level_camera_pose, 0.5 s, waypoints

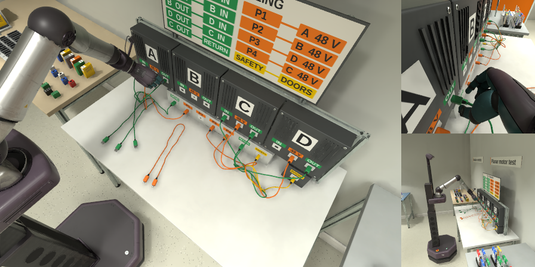R -170 768 816, 36 82 44, 79 -1 -62, 15, tips 15 26 125, 15 69 126, 7 43 70, -10 41 61, -22 39 55. Base. Camera 1760, 2 83 56, 100 -3 0
R457692454536582544579499438015t500500500i500500500m500500500r500500500l500500500 B500500500

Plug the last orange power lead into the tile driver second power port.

R448689440542582538568499427014i500499500m500500504r500500505l500499504
